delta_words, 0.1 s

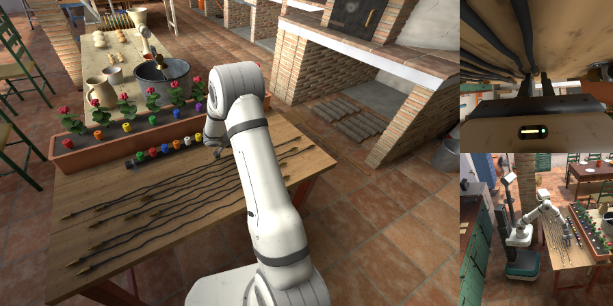R 98 629 670, 72 58 38, -47 -1 88, 20. Base. Camera 1446, 0 71 70, 100 0 0

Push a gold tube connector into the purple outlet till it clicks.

R left 21 near 12 tipaway 0 B500500500
